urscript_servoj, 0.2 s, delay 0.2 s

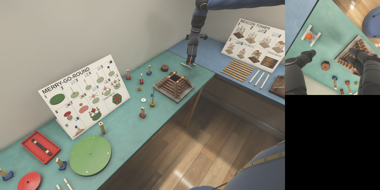R joints 118 40 -122 91 -76 21 -2, 834 -344 161, -1 1 -100, -76 65 1, 101, tips 0 -63 177, 15 60 178, -15 60 178. Torso joints 568. Base. Camera 206 468 783, 57 -39 -72, -55 -84 1
servoj([2.0528, 0.7063, -2.1357, 1.5940, -1.3257, 0.3612, -0.0405])
rq_move(86)
set_thumb([0.000, -0.063, 0.177])
set_index([0.015, 0.060, 0.178])
set_middle([-0.015, 0.060, 0.178])
set_torso([0.568])
set_base([0.000, 0.000, 0.0000])

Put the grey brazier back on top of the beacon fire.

servoj([2.0291, 0.6901, -2.2097, 1.3678, -1.3171, 0.4034, 0.2697])
rq_move(110)
set_thumb([0.000, -0.052, 0.177])
set_index([0.015, 0.051, 0.178])
set_middle([-0.015, 0.050, 0.178])
set_base([0.000, 0.000, -0.0004])
